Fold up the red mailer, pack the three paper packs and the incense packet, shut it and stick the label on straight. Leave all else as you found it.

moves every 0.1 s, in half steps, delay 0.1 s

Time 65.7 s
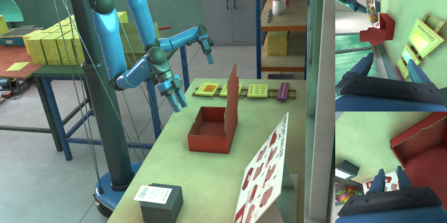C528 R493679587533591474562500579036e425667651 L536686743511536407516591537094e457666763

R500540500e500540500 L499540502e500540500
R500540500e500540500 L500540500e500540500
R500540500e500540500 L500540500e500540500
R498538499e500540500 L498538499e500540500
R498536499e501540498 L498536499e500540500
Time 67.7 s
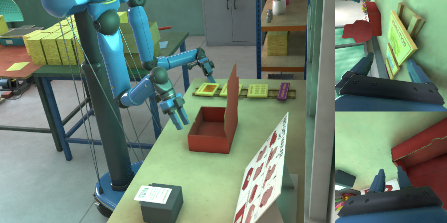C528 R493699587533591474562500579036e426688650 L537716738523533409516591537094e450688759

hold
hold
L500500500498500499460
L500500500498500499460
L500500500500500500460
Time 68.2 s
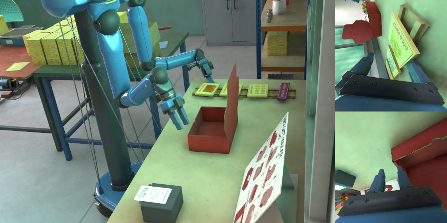C528 R493699587533591474562500579036e426688650 L536716736524533409516591537094e449689758

hold
hold
L500500500500500500460
L500500500500500500460
L500500500500500500460
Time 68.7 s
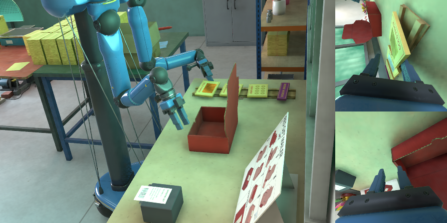C528 R493699587533591474562500579036e426688650 L536716736524533409516591537053e449689758

L500500500500500500462
hold
hold
hold
L500496500
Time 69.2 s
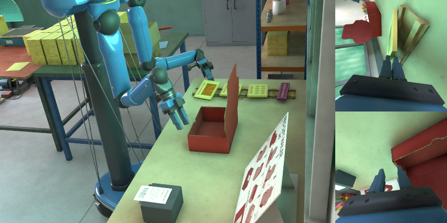C528 R493699587533591474562500579036e426688650 L536717736524533409516591537010e449689758

L498478499
L498458499
L496444501
L493438502
L490432503
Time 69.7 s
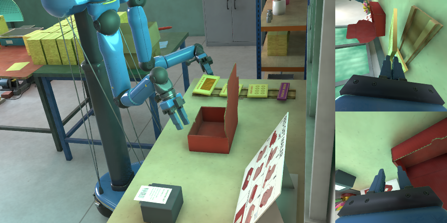C528 R493699587533591474562500579036e426688650 L535707736524534409516591538010e448689758

L489430502
L491456501
L497486501
hold
hold
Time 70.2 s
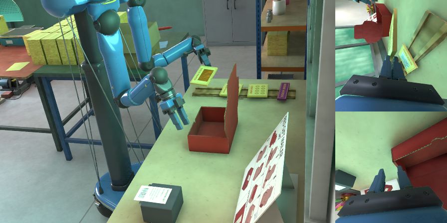C528 R493699587533591474562500579036e426688650 L533695736524533409516591537010e447689758

L518492451499494497500
L534484402499486496500
L537480386502484494500
L537480388500484494500
L538480390500484494500
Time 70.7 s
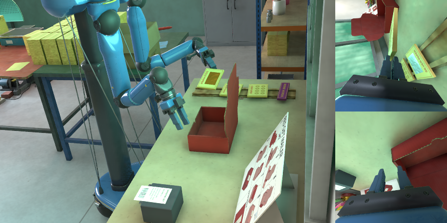C528 R493699587533591474562500579036e426688650 L540692716533533412515590540010e444688757

L535480392500484494500
L524484387500486494500
L508488386499488496500
L487492384501492496500
L470496385505496498500
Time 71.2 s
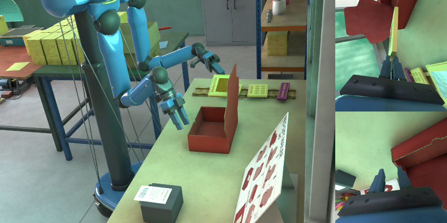C528 R493699587533591474562501579036e426688650 L546688685546532417514589542010e445689758

L463498386505498498500
L462500388503498499500
L462500388503498499500
L463500386505498498500
L463502386505498498500
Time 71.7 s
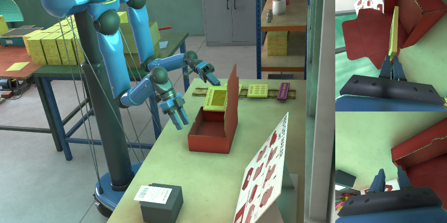C528 R493699587533591474562501579036e426688650 L536689654549535420515587547010e450688755

L466506388507500498500
L474514397511500498500
L480524408517500495500
L489532419520500492500
L493538431522500493500
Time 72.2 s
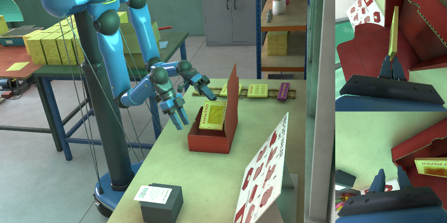C528 R493699587533591474562500579036e426688650 L529693625551542425517581556010e459686739

L495536449516500497500
L497534467507500498500
L497536484
L498536495500502500540
L500526500503500499540
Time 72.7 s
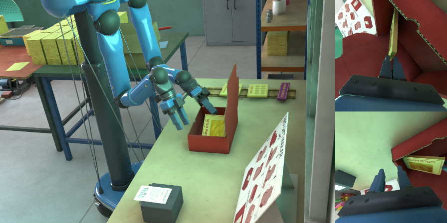C528 R493699587533591474562500579036e426688650 L528704615552547429519575564010e462682728

L500514500503500499540
L499510497503500499540
L500510500504500499540
L500508500504500499540
L500508500503500499533
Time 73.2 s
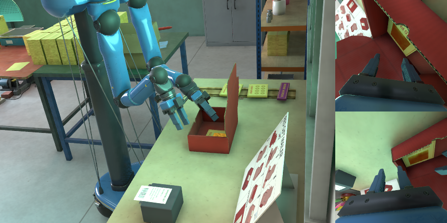C528 R493699587533591474562500579036e426688650 L528708615553549430520572566069e462682727

L498508499503500499500
L498512499506502500500
L500528500519508505500
L502546501533514508500
L503552499539516510500
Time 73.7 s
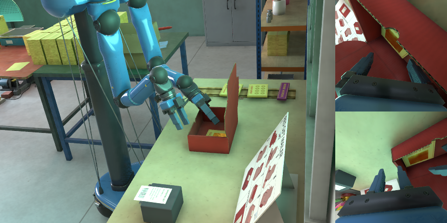C528 R493699587533591474562500579036e426688650 L528713615549558434522565573094e463681725

L502542501539514510500
L502484513523508506500
L499422525508504503500
L494396528
L492398521
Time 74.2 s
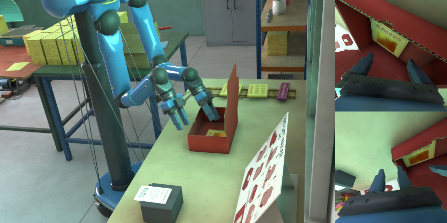C528 R493699587533591474562500579036e426688650 L528709618540573445526548583094e467678720

L495438509
hold
L501498498
hold
hold
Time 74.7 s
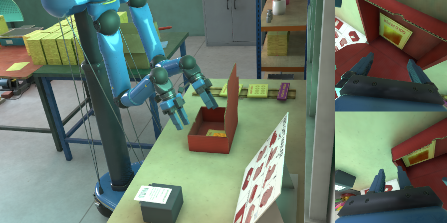C528 R493699587533591474562500579036e426688650 L527698620540573445526548584094e468678719

hold
L499496502
hold
hold
hold
L511498551492500504500
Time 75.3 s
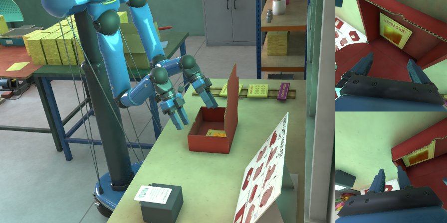C528 R493699587533591474562500579036e426688650 L527698620540573445526549583094e468678720

L522496602485502505500
L526496620483504506500
L526494620482504508500
L525494618482502508500
L526496616483502506500
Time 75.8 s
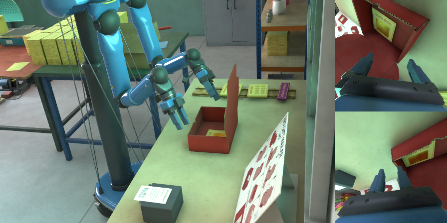C528 R493699588533591474561500579036e426688650 L533697644535568435525560576094e464685738

L526496616485504507500
L527496618485504507500
L534502617483502506500
L539508614483502506500
L542512611483502506500
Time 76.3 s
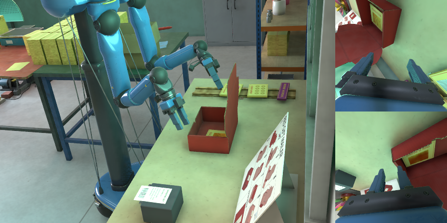C528 R493699587533591474561500579036e426688650 L541696676528559424522573565094e456688753

L545518610483502506500
L549520610482504508500
L550520608484504509500
L549518610485502507500
L551518610485502507500
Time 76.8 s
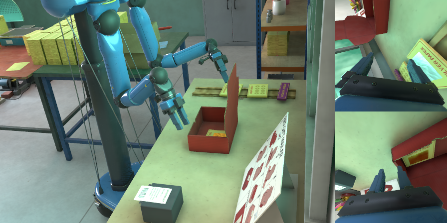C528 R493699587533591474562500579036e426688650 L554700707522547414518584551094e462687758

L549520610485502507500
L546518602485502505500
L529510562490502503500
L508502518
L500500500
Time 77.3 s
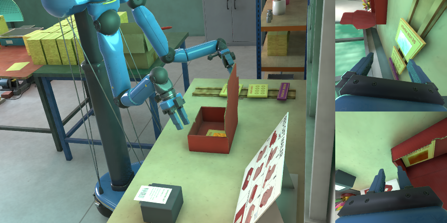C528 R493699587533591474561500579036e426688650 L566705733517535408515592538094e478683766

hold
L501504498
L506530496
L512556490499498502500
L509552482
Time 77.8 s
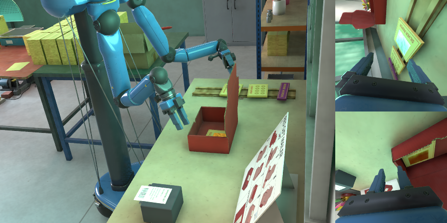C528 R493699587533591474562500579036e426688650 L566708732517535408515591538094e479682766

L502536477
L493518474
L489506472
L494500483
hold
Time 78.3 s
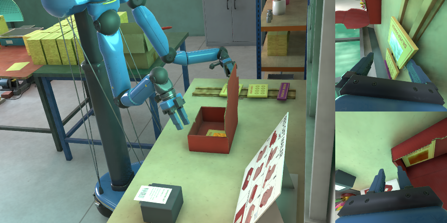C528 R493699587533591474562500579036e426688650 L566716726518535408514592538094e478683764

hold
L500500500500500500460
L498500499500500500460
L498500499500500500460
hold
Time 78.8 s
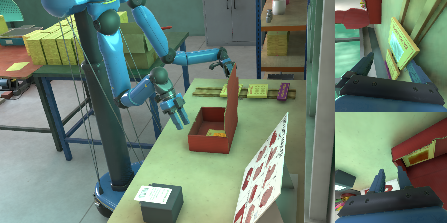C528 R493699587533591474562500579036e426688650 L566716725518535408514591538094e478683764

L500498500500500500460
L500498500500500500460
L500500500500500500460
L500500500500500500460
L500498500500500500468
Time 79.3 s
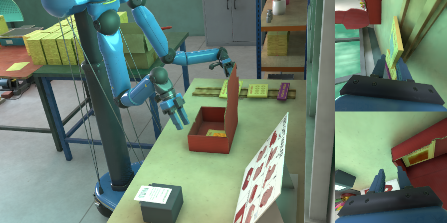C528 R493699587533591474562500579036e426688650 L566717725518535408514592538025e478683764

hold
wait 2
L500498500
L500480500
L498458499
L496444501
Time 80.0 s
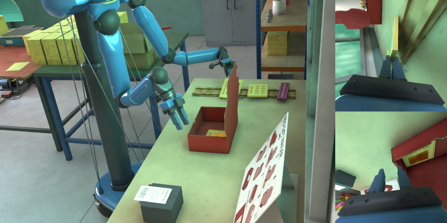C528 R493699587533591474562500579036e426688650 L566715725518535408513591538010e478683764

L493436502
L490428503
L488430504
L492458504
L497486501
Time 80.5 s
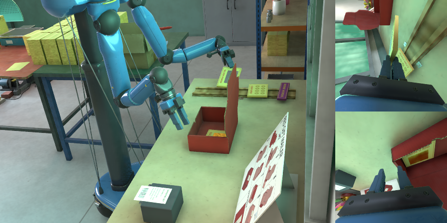C528 R493699587533591474562500579036e426688650 L564697726518536409513591539010e475684764

hold
hold
hold
hold
L480490455501496498500
L459480408501492496500
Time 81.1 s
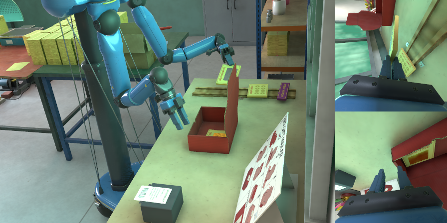C528 R493699587533591474562500579036e426688650 L563695726518536408513591538010e475684764

L450476392503492497500
L450476392501494496500
L454478394501494496500
L458482393501492498500
L461488392501494498500
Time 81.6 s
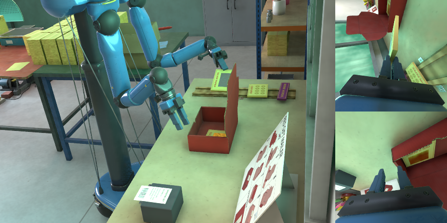C528 R493699587533591474562500579036e426688650 L551690698525538411514590542010e459688757

L462494388503498497500
L465498387
L467500386503500499500
L467502386504500499500
L467500386505500498500
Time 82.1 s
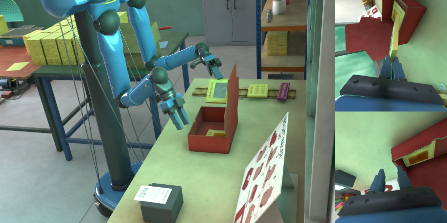C528 R493699587533591474562500579036e426688650 L541688667529540413514588545010e456688753

L466500388505500498500
L466502388504500499500
L473506392507498498500
L479514401510498497500
L487524408515500495500
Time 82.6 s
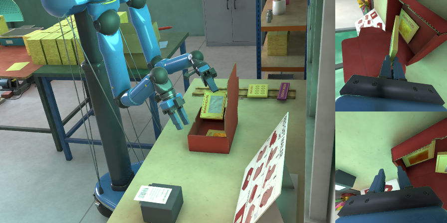C528 R493699587533591474562501579036e426688650 L532689636530544416515585550010e462686742

L492532416519502494500
L495536437517500495500
L497538456511500498500
L497540478
L500538494501500498540
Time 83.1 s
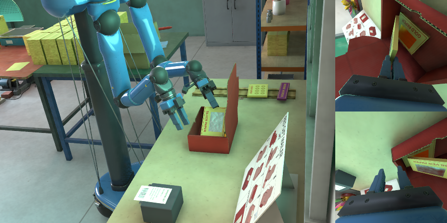C528 R493699587533591474562500579036e426688650 L530698616532554422519577561010e467681727

L500528500503500499540
L500514500503500499540
R500500500 L499510497503500499540
L499512497504500499540
L501508498504500499540
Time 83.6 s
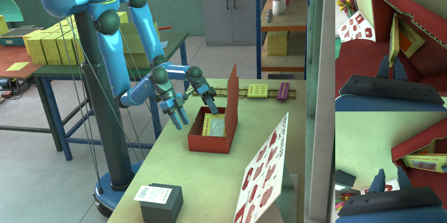C528 R493699587533591474562500579036e426688650 L530705615533555423520576562024e467681727

L498508499504500499540
L499506497504500499540
L501510498506500500527
L500526500516508504500
L500542500529516508500
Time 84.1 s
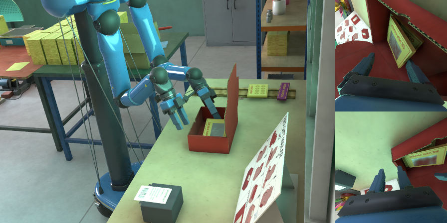C528 R493699587533591474562500579036e426688650 L530708614533558426520573566094e468680725

L503548499536518511500
L501536498536514511500
L500480513523508506500
L499422527
L496396528
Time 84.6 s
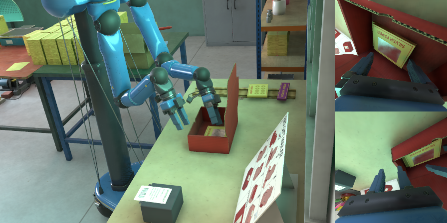C528 R493699587533591474562500579036e426688650 L530714615519579442524554581094e475674716

L492398521
L494436511
hold
hold
hold
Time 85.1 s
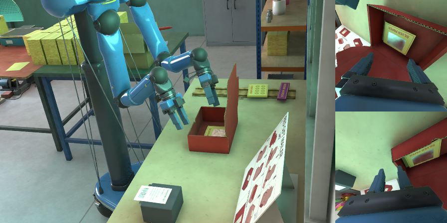C528 R493699587533591474562500579036e426688650 L529695620519579442524554581094e475674716

L509498550494498500500
L521498601489496500500
L523500619487496500500
L523500619487496500500
L523502617489496500500
